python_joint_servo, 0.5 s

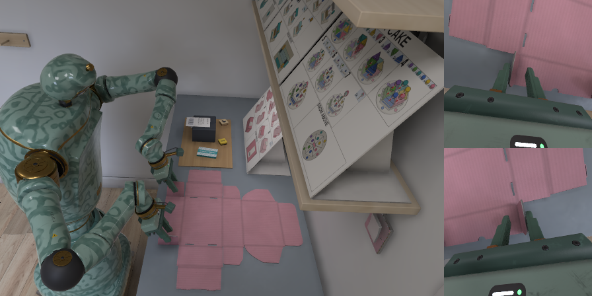R joints 96 64 -94 138 84 -95 106, 460 -243 62, 43 0 -90, 0 -100 0, 30. L joints 120 5 -114 114 96 -84 138, 461 -15 59, 41 0 -91, 0 -100 0, 31. Torso joints 222. Base. Camera 584 -935 993, 4 78 -62, 100 0 6
right.servo_j([1.679, 1.119, -1.636, 2.402, 1.463, -1.655, 1.852])
right.gripper.move(0.030)
left.servo_j([2.092, 0.093, -1.997, 1.991, 1.669, -1.461, 2.408])
left.gripper.move(0.031)
torso.move(0.222)
base.move(0.000, 0.000, 0.000)

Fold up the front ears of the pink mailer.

right.servo_j([1.677, 1.119, -1.636, 2.401, 1.461, -1.654, 1.851])
right.gripper.move(0.000)
left.servo_j([2.094, 0.094, -1.996, 1.992, 1.673, -1.462, 2.407])
left.gripper.move(0.000)
